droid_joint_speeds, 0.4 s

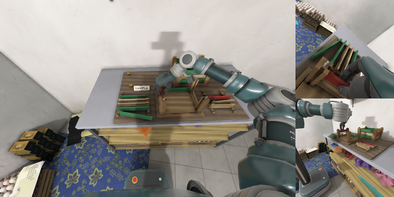R joints 79 49 -77 95 111 -70 -50, 518 -113 926, 0 1 -100, -3 100 1, 3, tips 15 37 124, 23 56 125, 7 55 125, -10 43 56, -22 42 51. Torso joints 638. Base. Camera 130 -29 1355, 63 0 -78, -2 -100 -2

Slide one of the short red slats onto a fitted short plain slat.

[-0.10, 0.00, -0.06, -0.02, -0.05, 0.11, -0.08, 0.99, 0.000, 0.000, 0.000, 0.000, 0.000, 0.000, 0.000, 0.000, 0.000, 0.000, 0.000, 0.000, 0.000, 0.000, 0.000, 0.007, 0.000, 0.000, 0.000]
